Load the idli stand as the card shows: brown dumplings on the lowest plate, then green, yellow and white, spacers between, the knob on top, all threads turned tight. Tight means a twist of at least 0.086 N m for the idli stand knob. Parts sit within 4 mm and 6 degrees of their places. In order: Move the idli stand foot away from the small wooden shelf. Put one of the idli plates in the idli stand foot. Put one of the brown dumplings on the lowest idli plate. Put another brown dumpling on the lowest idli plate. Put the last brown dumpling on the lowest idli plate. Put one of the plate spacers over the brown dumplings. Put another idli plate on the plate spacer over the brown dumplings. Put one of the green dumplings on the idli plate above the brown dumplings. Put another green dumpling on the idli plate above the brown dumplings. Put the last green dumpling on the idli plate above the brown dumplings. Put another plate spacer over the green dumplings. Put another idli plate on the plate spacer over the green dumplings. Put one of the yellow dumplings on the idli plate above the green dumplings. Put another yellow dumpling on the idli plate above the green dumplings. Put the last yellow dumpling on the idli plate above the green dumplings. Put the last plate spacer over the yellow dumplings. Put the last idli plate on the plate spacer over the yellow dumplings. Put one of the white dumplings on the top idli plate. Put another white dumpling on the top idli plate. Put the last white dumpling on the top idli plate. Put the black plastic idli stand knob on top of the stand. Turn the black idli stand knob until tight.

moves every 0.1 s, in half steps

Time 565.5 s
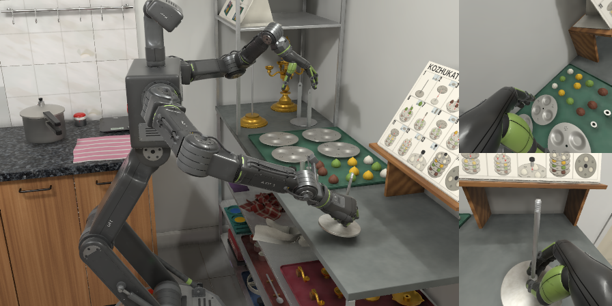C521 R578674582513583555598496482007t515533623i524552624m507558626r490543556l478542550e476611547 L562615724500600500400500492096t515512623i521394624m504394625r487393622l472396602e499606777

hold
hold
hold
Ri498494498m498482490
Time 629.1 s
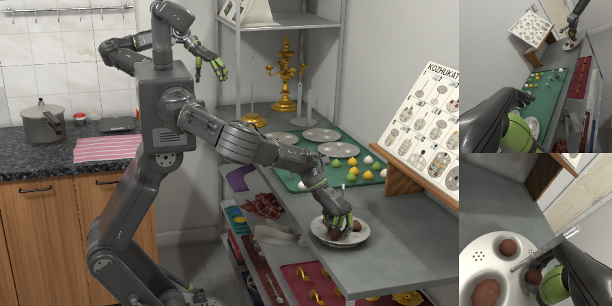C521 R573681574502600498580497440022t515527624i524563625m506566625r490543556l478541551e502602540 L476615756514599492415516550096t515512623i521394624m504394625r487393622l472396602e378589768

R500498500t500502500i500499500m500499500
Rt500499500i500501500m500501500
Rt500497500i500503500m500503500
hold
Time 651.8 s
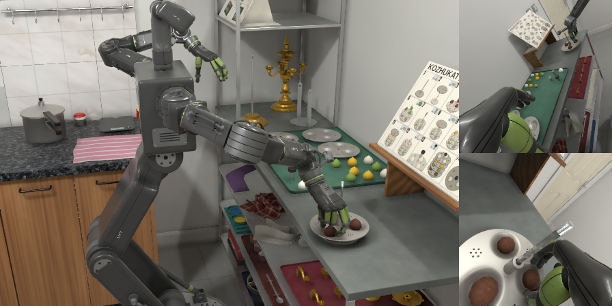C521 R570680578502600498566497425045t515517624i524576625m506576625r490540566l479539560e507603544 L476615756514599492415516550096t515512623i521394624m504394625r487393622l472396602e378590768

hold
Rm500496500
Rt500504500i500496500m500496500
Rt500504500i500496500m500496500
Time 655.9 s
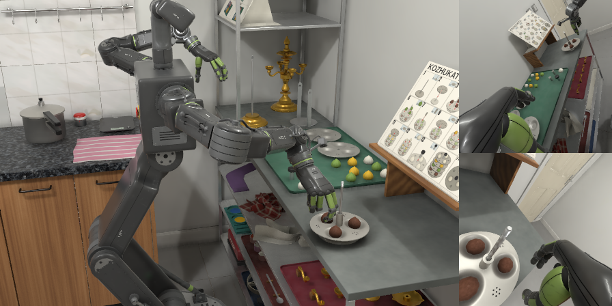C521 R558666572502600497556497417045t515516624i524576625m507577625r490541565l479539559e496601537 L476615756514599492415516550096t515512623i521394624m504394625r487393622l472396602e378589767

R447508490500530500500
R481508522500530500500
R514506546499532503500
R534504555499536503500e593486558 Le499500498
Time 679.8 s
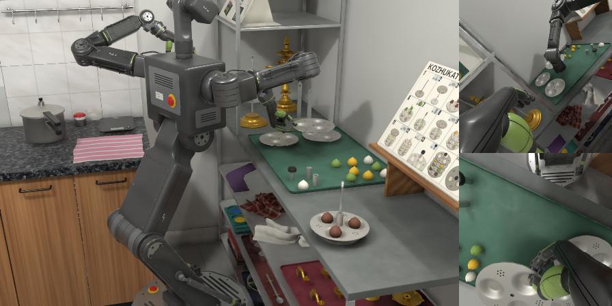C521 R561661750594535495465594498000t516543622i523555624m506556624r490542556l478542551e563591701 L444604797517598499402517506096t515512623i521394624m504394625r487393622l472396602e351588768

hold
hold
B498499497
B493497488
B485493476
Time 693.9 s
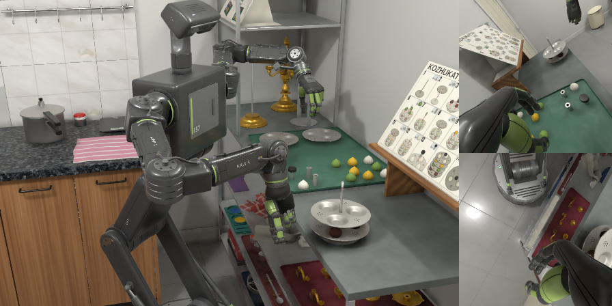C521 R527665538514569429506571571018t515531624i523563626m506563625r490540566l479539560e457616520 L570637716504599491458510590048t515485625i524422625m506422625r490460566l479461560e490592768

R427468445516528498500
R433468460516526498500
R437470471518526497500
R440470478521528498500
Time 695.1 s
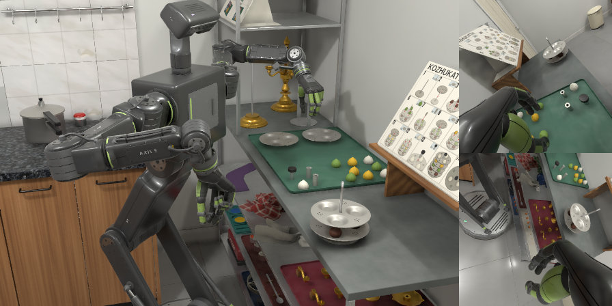C521 R481643528487594470558532575018t515531624i523563626m506563625r490540566l479539560e404602522 L570637716504599491458510590048t515485625i524422625m506422625r490460566l479461560e490592768

R425458512521526498500
R442468510516520498500
R462478506511514500500
R482488503
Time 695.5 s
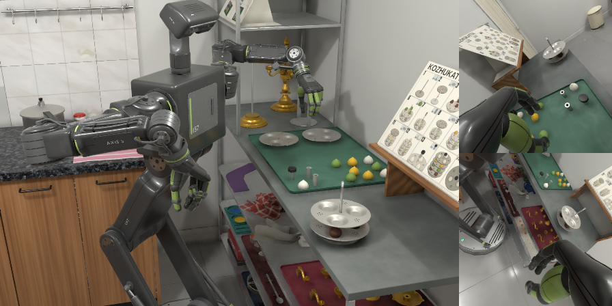C521 R468636531485597483569523569018t515531624i523563626m506563625r490540566l479539560e390597530 L570637716504599491458510590048t515485625i524422625m506422625r490460566l479461560e490592768

R496496501503502501500
hold
hold
hold
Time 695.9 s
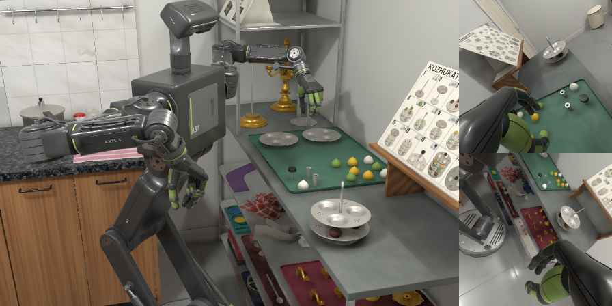C521 R468636531484597484570522568018t515531624i523563626m506563625r490540566l479539560e389597531 L570637716504599491458510590048t515485625i524422625m506422625r490460566l479461560e490592768

hold
R501500497 L502498499
L504500499
hold
R502500499
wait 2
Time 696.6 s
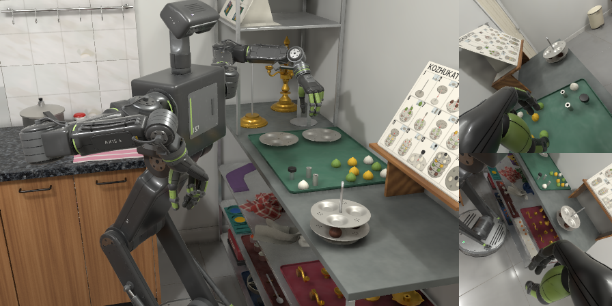C521 R468636531484597484570522568018t515531624i523563626m506563625r490540566l479539560e389597531 L570637716504599491458510590048t515485625i524422625m506422625r490460566l479461560e491592768

B503497500
B511488500
B522477500
B531468501
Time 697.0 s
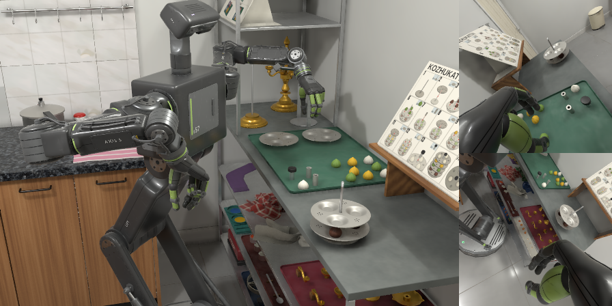C521 R469635526485597483570523568018t515531624i523563626m506563625r490540566l479539560e391597524 L571638712504599490458511590048t515485625i524422625m506422625r490460566l479461560e492592762

L504496481503500501500 B535464501
B533465500
B526473500
B515484500
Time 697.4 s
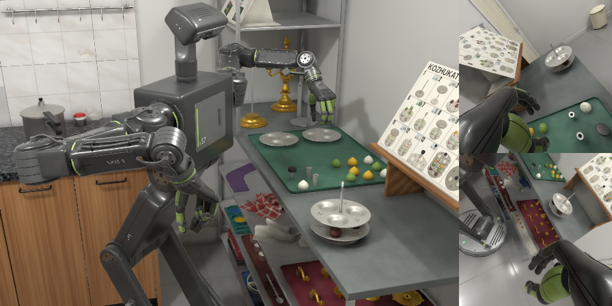C521 R475637503484598485569522568018t515531624i523563626m506563625r490540566l479539560e396597505 L577637689503600492458509590048t515485625i524422625m506422625r490460566l479461560e497592743

hold
hold
hold
hold
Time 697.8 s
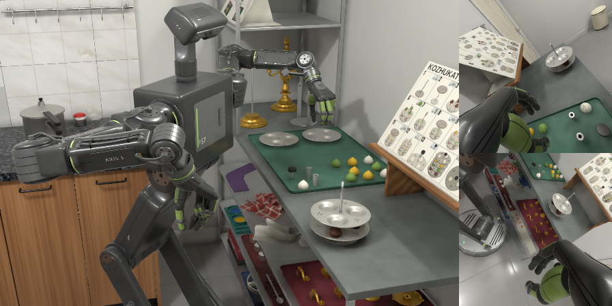C521 R474635505485597483570523568018t515531624i523563626m506563625r490540566l479539560e396597504 L576637691504599490458510590048t515485625i524422625m506422625r490460566l479461560e497592742

R504506488
hold
hold
hold
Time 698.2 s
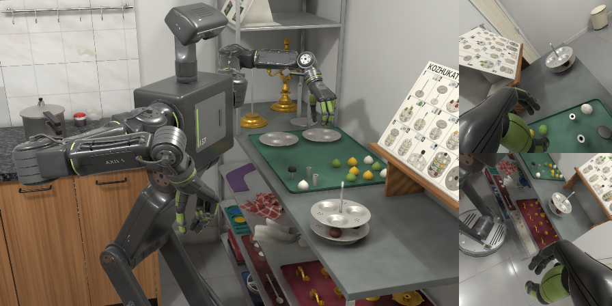C521 R475637503484597484570522568018t515531624i523563626m506563625r490540566l479539560e396597504 L577637689503600491458510590048t515485625i524422625m506422625r490460566l479461560e497592742

hold
hold
L509512507500496500500
L517526515503492501500
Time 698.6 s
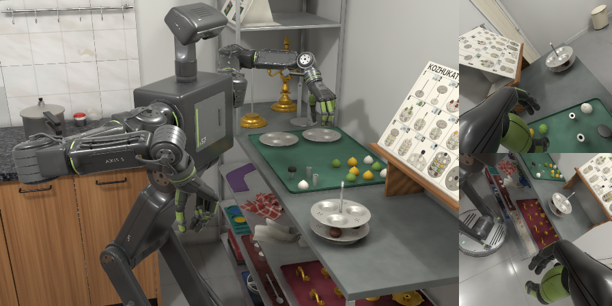C521 R475636504484597484570522568018t515531624i523563626m506563625r490540566l479539560e396597504 L577638690504600491457510590048t515485625i524422625m506422625r490460566l479461560e497592742

L527544526503486501500
L536558538503480501500
L543570545503478503500
L544574547503476503500
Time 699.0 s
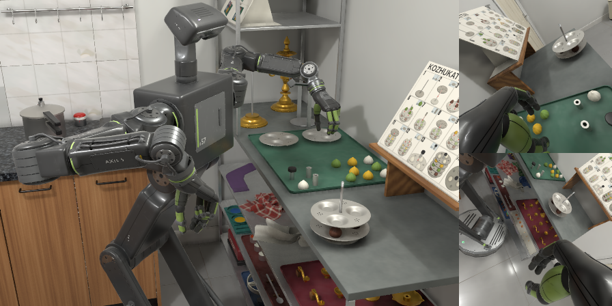C521 R475636504484597484570522568018t515531624i523563626m506563625r490540566l479539560e396597504 L584650698503600493445507583048t515485625i524422625m506422625r490460566l479461560e501593742

L544574547504476500500
L544574547504476500500
L541570546504476500500
L537562541504478500500
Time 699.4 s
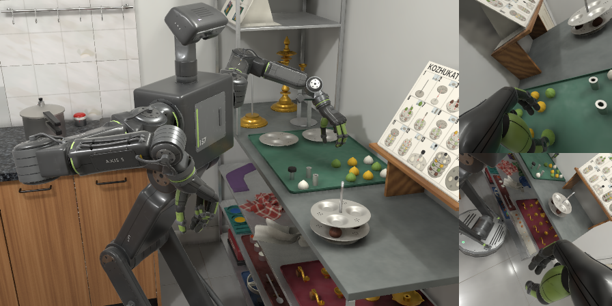C521 R475636504484597484570522568018t515531624i523563626m506563625r490540566l479539560e396597504 L593666708502600496432505573048t515485625i524422625m506422625r490460566l479461560e508595741

L529546530504484500500
L520530518503490501500
L510514509
hold
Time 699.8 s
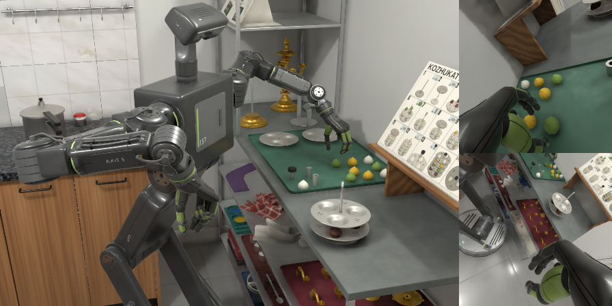C521 R475636504484597484570522568018t515531624i523563626m506563625r490540566l479539560e396597504 L598674713502600498426503567048t515485625i524422625m506422625r490460566l479461560e513597741

hold
hold
hold
L500510494
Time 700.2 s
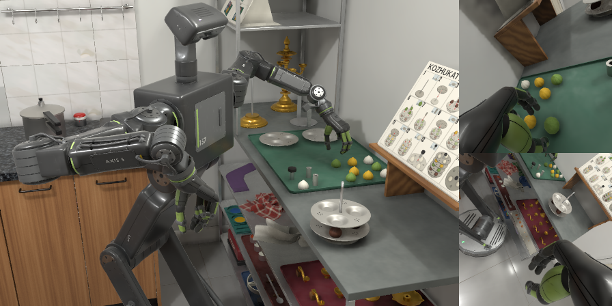C521 R475636504484597484570522568018t515531624i523563626m506563625r490540566l479539560e396597504 L598674713502600498426503567048t515485625i524422625m506422625r490460566l479461560e513597741

L500524489502498499500
L499538487
L499546492
L502542495
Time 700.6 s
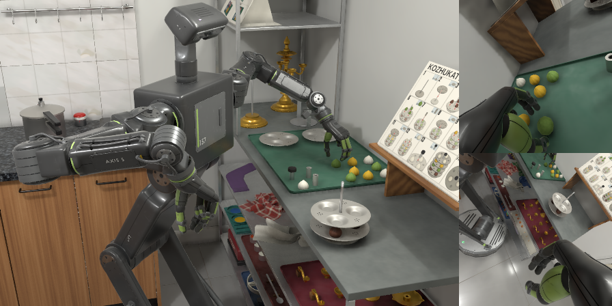C521 R475636504484597484570522568018t515531624i523563626m506563625r490540566l479539560e396597504 L598681711502600498425503566048t515485625i524422625m506422625r490460566l479461560e515598740

L501530497t500494500i500505501m500505500
L499516498
L497506499t500494500i500505500m500505500
L500502500t500495500i500507500m500505500
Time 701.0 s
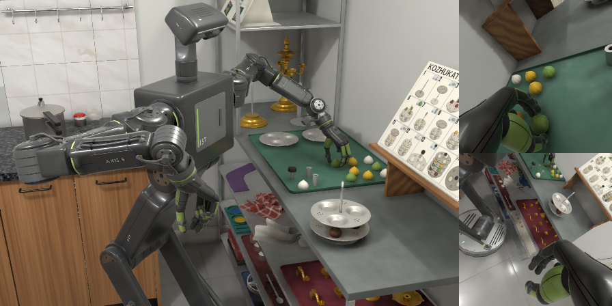C521 R475636504484597484570522568018t515531624i523563626m506563625r490540566l479539560e396597504 L598686711502600498425503566039t515480625i524426626m506426625r490460566l479461560e517600740

L500502500t500496500i500507500m500505500
L500502500t500496500m500505500
L500502500t500495500i500507500m500505500
Lt500499500i500503500m500501500
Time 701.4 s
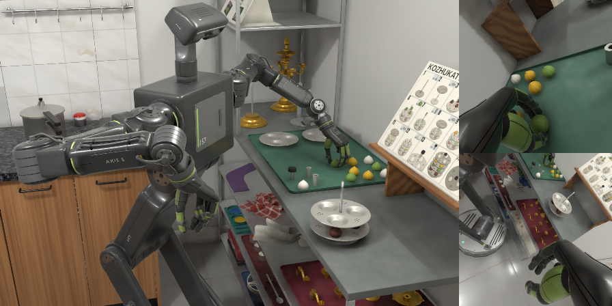C521 R475636504484597484570522568018t515531624i523563626m506563625r490540566l479539560e396597504 L598687711502600498425503566029t515476625i524433626m506432626r490460566l479461560e517600740

Lt500495499i499504499m500502499r500500499l500500499
Lt500490497i499505498m500503498r500500497l500500497
Lt501487497i499506498m500505498l501500497
L500498500r500500497
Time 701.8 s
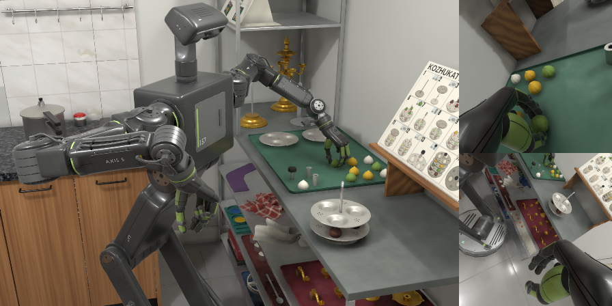C521 R475636504484597484570522568018t515531624i523563626m506563625r490540566l479539560e396597504 L598687711502600498425503566026t515474624i524434626m506433625r490460564l479461557e517600740

L499480498i499507498m500506498r500500497l501499497
L499460496r500500497
L491438482500506500500r500500497
L483426462500514500500m500504499r500500497l500500498
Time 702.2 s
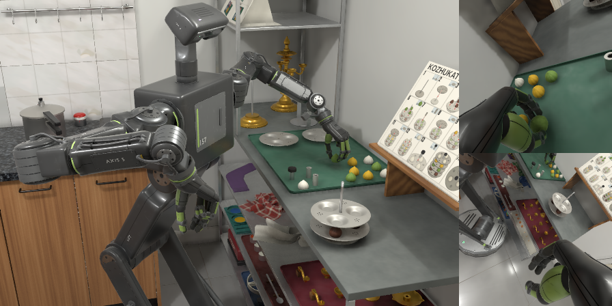C521 R475636504484597484570522568018t515531624i523563626m506563625r490540566l479539560e396597504 L597679710502600498426503567024t515473624i524435625m506434624r490460561l479460555e514597740

L470438434500524500500
L460454413500532500500t501489497r500499497l500500498
L456466403500534500500
L455468401498534501500
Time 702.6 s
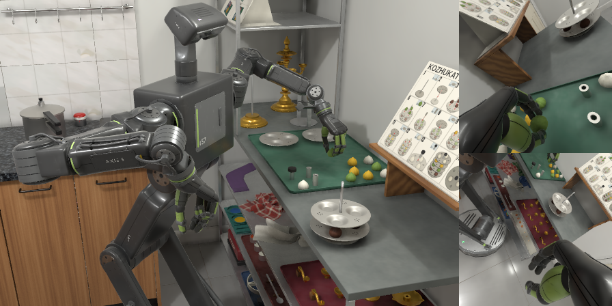C521 R475636504484597484570522568018t515531624i523563626m506563625r490540566l479539560e396597504 L591669696503600498439503580023t515473624i524435625m506434625r491460558l479460553e511594741

L457470401498534501500r499499499l500499499
L463472399501534502500
L472476395501532502500
L480480394498530501500t501491498m500504499r500499499l500499499
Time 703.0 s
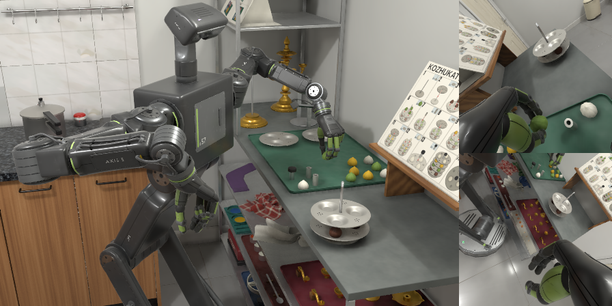C521 R475636504484597484570522568018t515531624i523563626m506563625r490540566l479539560e396597504 L581663671502600498464502593022t515472624i524435625m506434625r490459557l479459551e517594739

L490482392498528501500
L496484390500526500500
L502488388500516500500
L504490389498506501500
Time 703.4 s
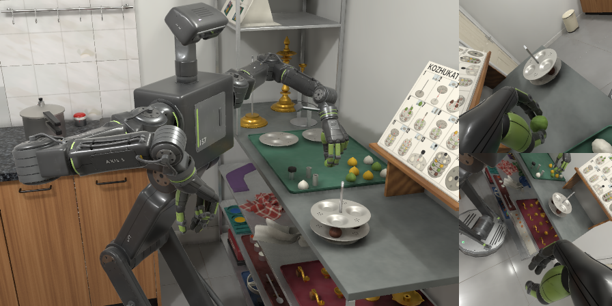C521 R475636504484597484570522568018t515531624i523563626m506563625r490540566l479539560e396597504 L580660648501600498481502598022t515472624i524435625m506434625r490458556l478458551e534599733

L509492389498498501500
L513492390500494500500
L516492391500492500500e585526426
L518494390499492498500
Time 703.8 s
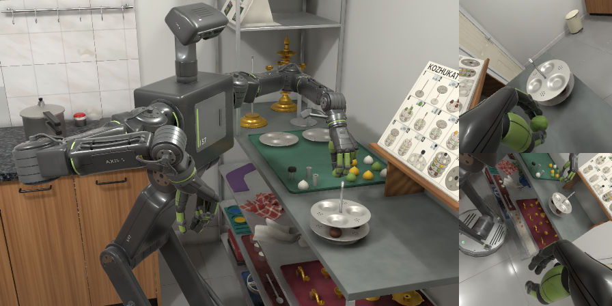C521 R475636504484597484570522568018t515531624i523563626m506563625r490540566l479539560e396597504 L582658624500600498478502597022t515472624i524435625m506434625r490458556l478458551e553607720

L518494392499492498500
L519496394499492498500
L522498397499492498500
L521498406499494498500
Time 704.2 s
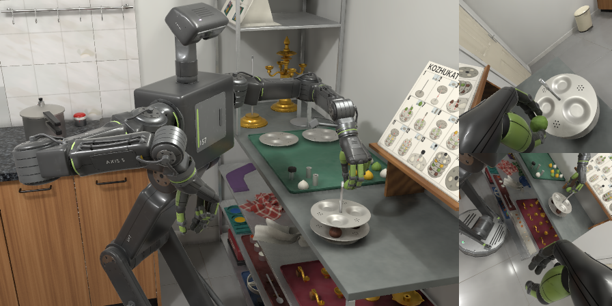C521 R475636503484597484570522568018t515531624i523563626m506563625r490540566l479539560e396597504 L587658600501600498472502596022t515472624i524435625m506434625r490458556l478458551e567611700

L516498430500496500500
L511498455
L505498479497498499500
hold
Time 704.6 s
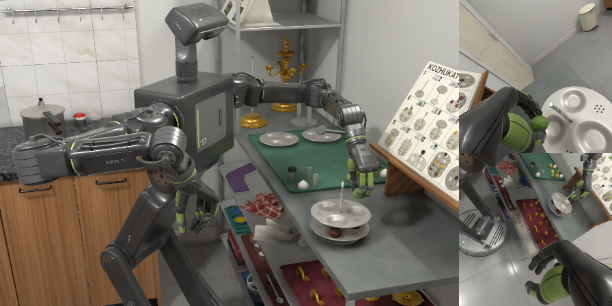C521 R475637503484597484570522568018t515531624i523563626m506563625r490540566l479539560e396597504 L589658588501600498470502595022t515472624i524435625m506434625r490458556l478458551e572612689

hold
hold
hold
hold
L500498504
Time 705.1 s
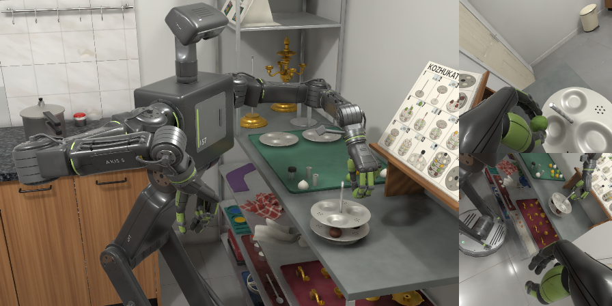C521 R475636503484597484570522568018t515531624i523563626m506563625r490540566l479539560e396597504 L589658588501600497470503595022t515472624i524435625m506434625r490458556l478458551e572613689

hold
hold
hold
L495512504
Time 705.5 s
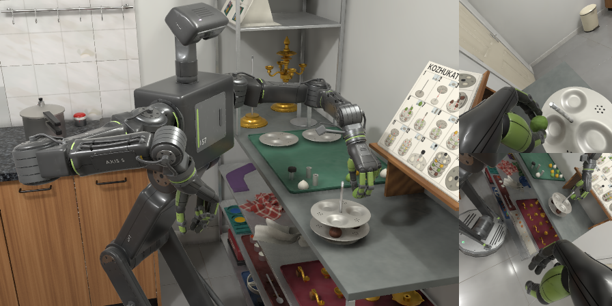C521 R475636503484597484570522568018t515531624i523563626m506563625r490540566l479539560e396597504 L589658589501600497470503595022t515472624i524435625m506434625r490458556l478458551e572613689

L493528503
L492542501
L494546500500500500500
L497542503
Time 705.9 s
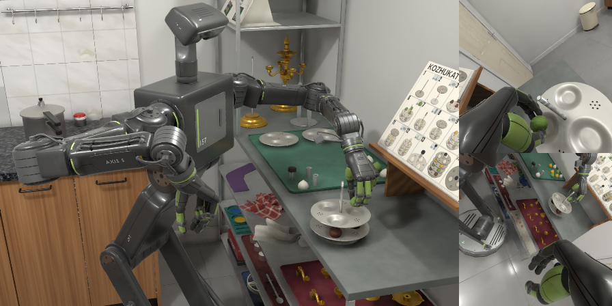C521 R475636503484597484570522568018t515531624i523563626m506563625r490540566l479539560e396597504 L588666589501600497470503595022t515472624i524435625m506434625r490458556l478458551e571616689

L499532503
L499516503
L498504501t502493499i499504499r500499500
Lt501498500i500501500m500501500
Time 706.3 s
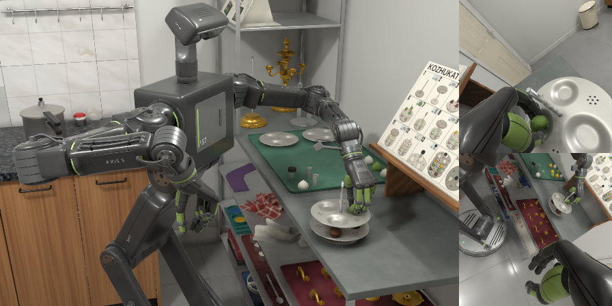C521 R475636503484597484570522568018t515531624i523563626m506563625r490540566l479539560e396597504 L588671589501600497470503595023t515472624i524435625m506434625r490458556l478458551e571618689

Lt500501500i500499500m500499500r500501500
Lt499502500i500497500m500497500r500501500
hold
Li500499500
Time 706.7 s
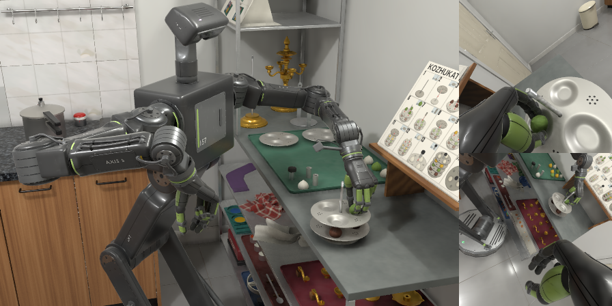C521 R475636503484597484570522568018t515531624i523563626m506563625r490540566l479539560e396597504 L588671589501600497470503595027t515474624i524433625m507432625r490458556l478458551e571618689

Lt500503500i500498500m500498500
L499494503
L499492503t500506500i500495500m500496500r500500501l500500501
L499488503t500504500r500500503l500501503
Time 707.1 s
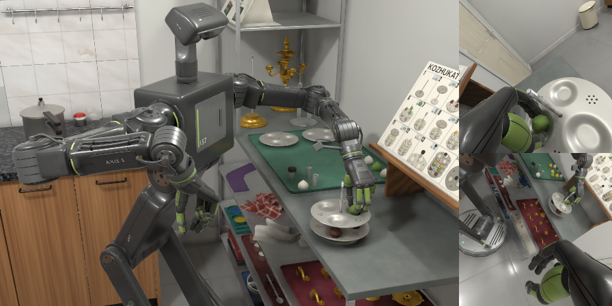C521 R475636503484597484570522568018t515531624i523563626m506563625r490540566l479539560e396597504 L588670589501600497470503595033t515477624i524430625m507429625r490458556l478458551e571618689

L499488503i500496500m500497500r500501503l501503504e503486501
Lr500501507l500501504e502492499
L499496503l500501502
Ll500500502
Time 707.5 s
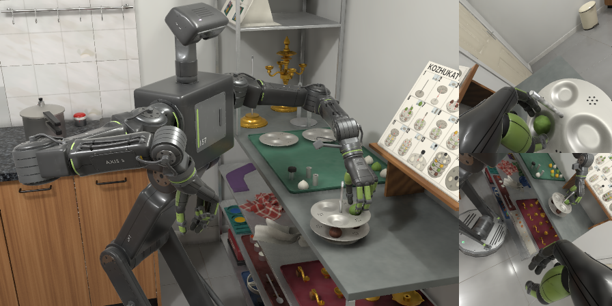C521 R475636503484597484570522568018t515531624i523563626m506563625r490540566l479539560e396597504 L588669589501600497470503595039t515480624i524426625m507427625r490460563l478460555e571617689

Lr500500502
L499494503r500500502l501500502
L499480503
L498462507t500505500i500496500m500495500l500500502
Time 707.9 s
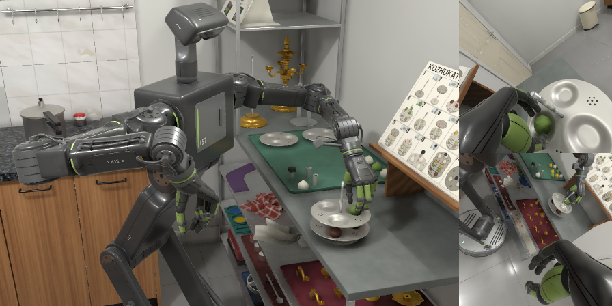C521 R475636503484597484570522568018t515531624i523563626m506563625r490540566l479539560e396597504 L588667589501600497470503595039t515480624i524426625m507426625r490459565l479461557e571616689

L496446527500498500500l500500502
L491444555502496499500i500496500
L488460584502492499500
L484478603502490499500
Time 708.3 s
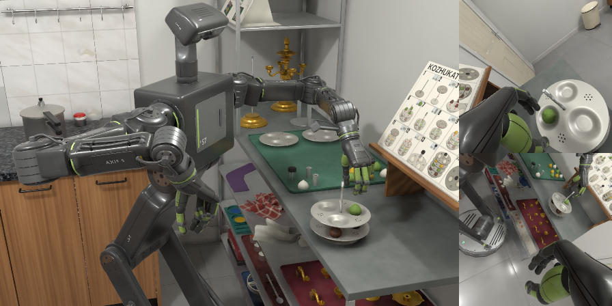C521 R475637503484598484570522568018t515531624i523563626m506563625r490540566l479539560e396597504 L586657599502600498467503594048t515485624i524422625m507422625r490459566l479461559e567611699

L482488610501492497500
L482488608501492497500
L482490608502490499500
L483490605502492499500
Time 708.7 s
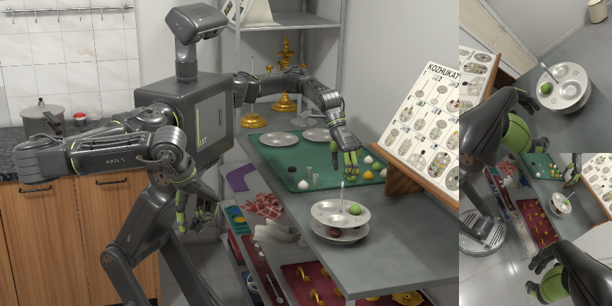C521 R475636504484597484570522568018t515531624i523563626m506563625r490540566l479539560e396597504 L583655622504600499460503592048t515485624i524422625m507422625r490459566l479461559e553606719

L483488605502492499500
L484488607502490499500
L486490608502490499500
L492494608502490499500e398474548
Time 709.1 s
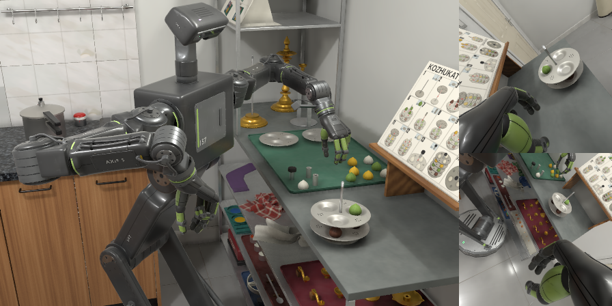C521 R475636504484597484570522568018t515531624i523563626m506563625r490540566l479539560e396597504 L580653643505600500455502589048t515485624i524422625m507422625r490459566l479461559e532599734

L503498606502490499500
L513500606501490497500
L527506603501490497500
L538512599502488499500
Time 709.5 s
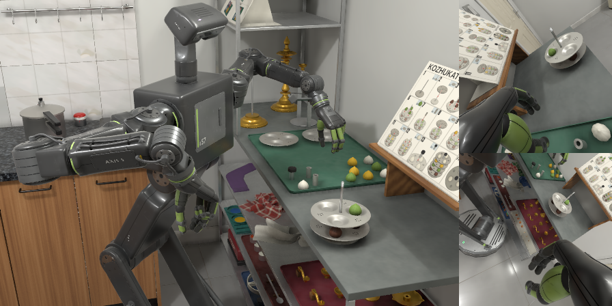C521 R474636504484597484570522568018t515531624i523563626m506563625r490540566l479539560e396597504 L583653668507600501448503585048t515485624i524422625m507422625r490459566l479461559e514594740

L551518592502486499500
L561522586501482497500e500510500
L573526577501476497500
L580528568502472499500
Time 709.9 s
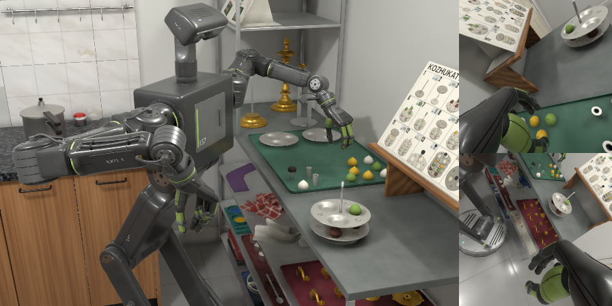C521 R475636504484597484570522568018t515531624i523563626m506563625r490540566l479539560e396597504 L595658687508600503437503577048t515485624i524422625m507422625r490459566l479461559e513596740

L583532558504470499500
L588534550503470497500
L592534544503472497500
L594536537501474497500
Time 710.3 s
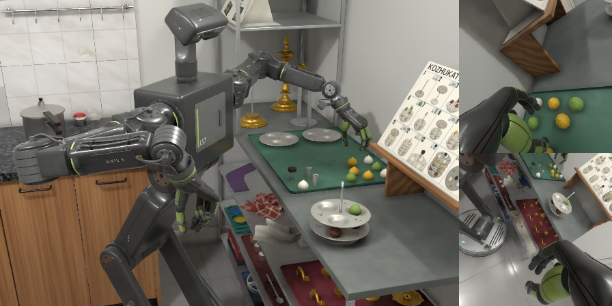C521 R475636504484597484570522568018t515531624i523563626m506563625r490540566l479539560e396597504 L614665699507600506422502562048t515485624i524422625m507422625r490459566l479461559e524598737

L591534529501476497500
L587532524501478497500
L566524515502484499500
L544516509502490499500
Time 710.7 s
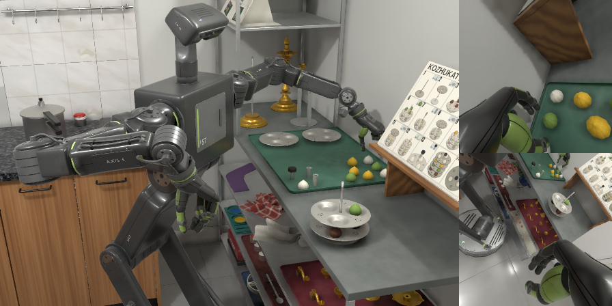C521 R475636504484597484570522568018t515531624i523563626m506563625r490540566l479539560e396597504 L630672704507600507414503550048t515485624i524422625m507422625r490459566l479461559e538602731

L520506503501494497500
L506500500
hold
hold
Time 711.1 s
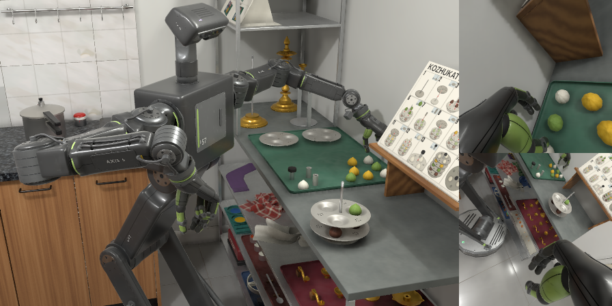C521 R475636504484597484570522568018t515531624i523563626m506563625r490540566l479539560e396597504 L634673705507599507412503547048t515485624i524422625m507422625r490459566l479461559e540603730

hold
hold
L499498496
hold
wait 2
